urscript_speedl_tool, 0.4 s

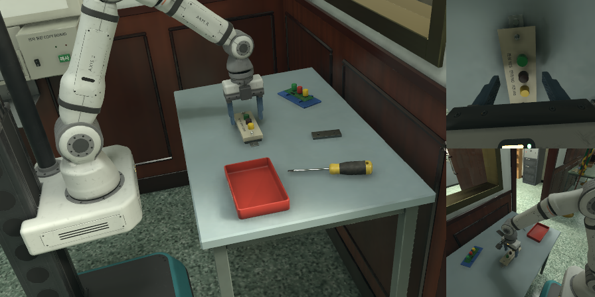R -3 609 1180, 1 100 0, 99 -1 17, 74. Base. Camera 1414, -6 51 86, 99 12 0

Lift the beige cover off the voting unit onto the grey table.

speedl(in_tool([-0.001, -0.001, 0.043, 0.00, 0.00, 0.00]), a=5)
rq_move(84)
set_base([0.000, 0.000, 0.000])
